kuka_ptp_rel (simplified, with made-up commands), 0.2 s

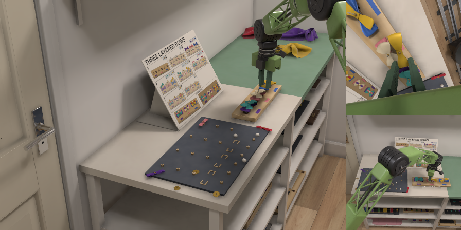R joints 20 47 76 0 57 62, 949 -329 92, 0 1 -100, -99 -12 0, 24. Torso joints 533. Base. Camera -325 1056 910, 72 -52 -45, -60 -80 -3

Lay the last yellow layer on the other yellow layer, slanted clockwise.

PTP_REL {A1 1.56, A2 3.04, A3 -7.44, A4 0.19, A5 4.73, A6 0.64}
GRIP(0.0)
